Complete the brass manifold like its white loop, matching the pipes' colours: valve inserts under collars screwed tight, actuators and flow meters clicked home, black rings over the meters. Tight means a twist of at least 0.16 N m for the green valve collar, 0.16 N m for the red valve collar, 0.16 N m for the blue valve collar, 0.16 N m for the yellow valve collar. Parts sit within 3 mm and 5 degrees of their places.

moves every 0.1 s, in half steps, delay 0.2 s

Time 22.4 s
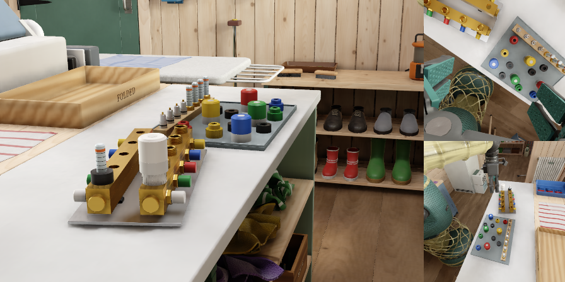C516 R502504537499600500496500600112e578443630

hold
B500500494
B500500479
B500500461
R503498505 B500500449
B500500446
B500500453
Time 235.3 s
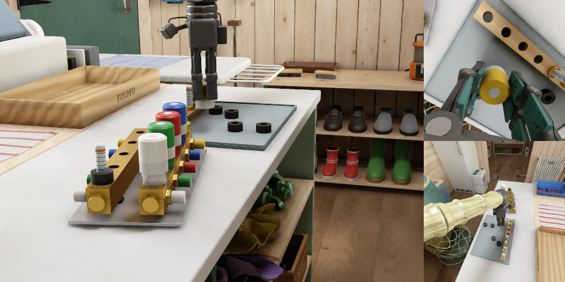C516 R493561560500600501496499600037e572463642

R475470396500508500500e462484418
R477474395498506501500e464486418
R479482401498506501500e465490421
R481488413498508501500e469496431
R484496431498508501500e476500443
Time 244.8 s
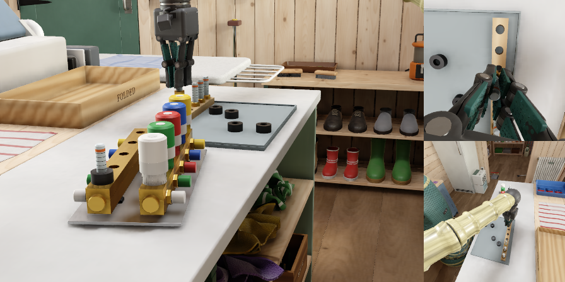C516 R480557567500600500416500554007e565477648

R480486392500488500500e451496424
R480490392500486500500e453498422
R478492393499486503500e458498420
R478492393499488503500e459502417
R478494393498488501500e460506415
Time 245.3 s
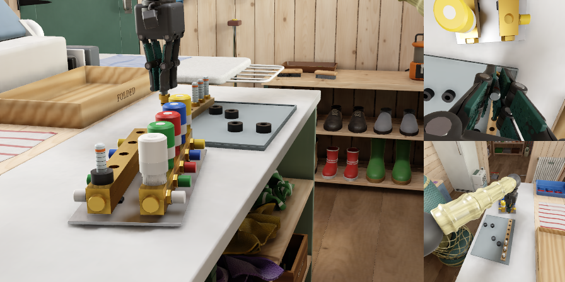C516 R474553539501600501410501543007e551475626

R478494393498488501500e462508412
R478496393500488500500e465512411
R480498394501486502500e466514408
R480502392499486503500e470516406
R478504393499488503500e474520405
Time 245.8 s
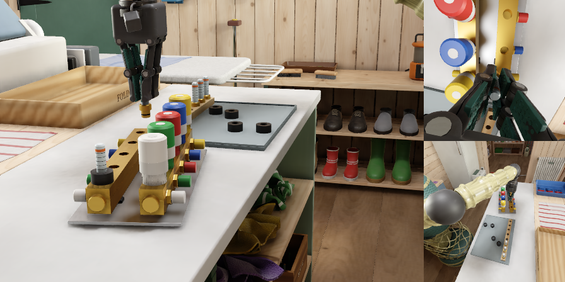C516 R467551509501600500405501532007e541477602

R479506397498488501500e476526404
R481510407498486501500e479526412
R483512418499486503500e483526423
R486516437499488503500
R492520456500488500500
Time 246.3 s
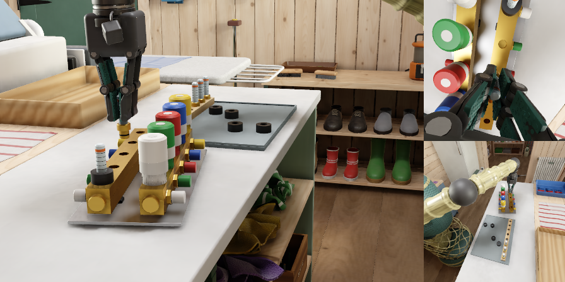C516 R462553481501600500402501519007e534483576

R496516478500492500500
R499512492499496503500
R499506498
R500502500500498500500
hold
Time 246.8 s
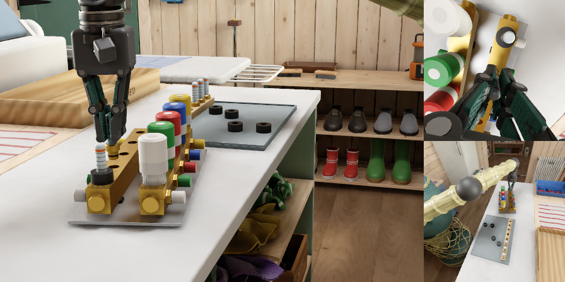C516 R459557471500600500401500511007e531488566

hold
R501508502
R499516503
R498520501
R500518500
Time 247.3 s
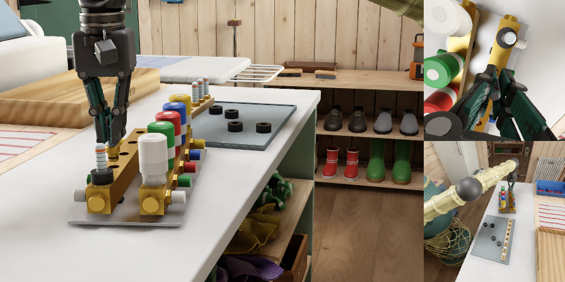C516 R460558471500600500400500510007e531488566

R502518499
R500520500e494516507
R500518500e493514505
R500518500
R500526500
